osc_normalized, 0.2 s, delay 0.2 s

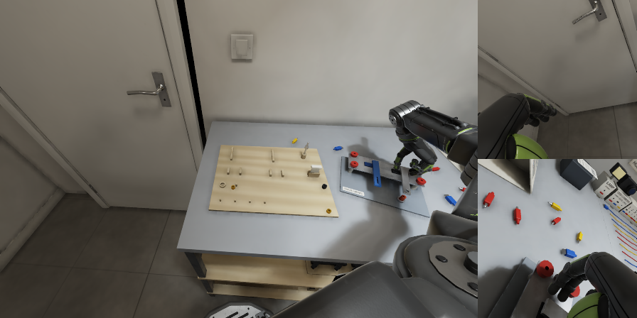R 279 -749 65, -5 5 -100, -73 -68 0, 32, tips 15 23 125, 24 70 126, 6 70 125, -10 40 62, -21 39 58. L 377 272 376, 0 0 -100, -100 0 0, 96, tips 15 12 123, 21 -106 124, 4 -106 125, -13 -107 122, -28 -104 102. Base. Head -23 46. Camera 95 -33 575, 64 -27 -72, -39 -92 0

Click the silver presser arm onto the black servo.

[-0.002, -0.001, 0.017, 0.000, 0.000, 0.000, 0.34, 0.000, 0.000, 0.000, 0.000, 0.000, 0.000, 0.000, 0.000, 0.000, 0.000, 0.000, 0.010, 0.000, 0.000, 0.000, 0.000, 0.002, 0.000, 0.000, 0.000, 0.000, -1.00, 0.000, 0.000, 0.000, 0.000, 0.000, 0.000, 0.000, 0.000, 0.000, 0.000, 0.000, 0.000, 0.000, 0.000, 0.000, 0.000, 0.000, 0.000, 0.000, 0.000]
